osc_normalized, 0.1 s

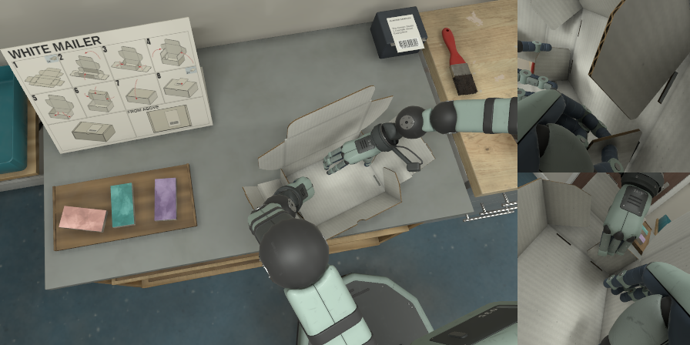R 510 -17 70, -3 11 -99, 20 97 10, 81, tips 13 -12 103, 17 89 104, 3 92 104, -11 92 101. L 515 132 38, 40 12 -91, -6 99 11, 0, tips 13 -30 91, 16 -42 91, 6 -38 50, -9 -36 47. Base. Camera 307 310 1006, 28 -12 -95, -40 -92 -1

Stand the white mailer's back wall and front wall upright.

[-0.025, -0.017, 0.069, 0.036, 0.021, -0.105, -1.00, 0.000, 0.000, 0.000, 0.000, 0.000, 0.000, 0.000, 0.000, 0.000, 0.000, 0.000, 0.000, 0.000, 0.000, 0.000, 0.005, 0.000, -0.001, 1.00, 0.000, 0.000, 0.000, 0.000, 0.000, 0.000, 0.000, 0.000, 0.000, 0.000, 0.000, 0.000, 0.000, 0.000, 0.000]
